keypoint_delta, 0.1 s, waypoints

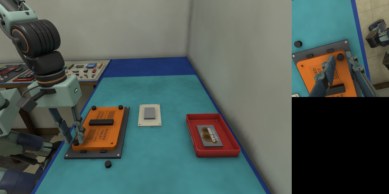R -228 342 359, 1 100 -1, -100 1 2, 28. Base. Camera 400, -2 52 86, 100 4 0

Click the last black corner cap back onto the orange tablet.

R520491489505500501496500501 B500500500
